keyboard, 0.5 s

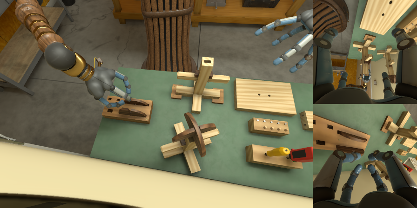R -193 590 306, 47 88 -7, 72 -43 -54, 38, tips 0 -31 179, 28 0 178, 0 26 178, -26 0 177. L 462 533 465, -57 82 -10, 70 41 -59, 195, tips 0 110 179, 110 0 178, 0 -110 178, -109 0 179. Base. Camera 802, -8 91 41, 100 8 0

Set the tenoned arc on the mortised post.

R> a29 f27 s19 i8 e16 l2 z3 thumb 0 1 0 index 2 0 1 middle 0 2 1 ring -2 0 1
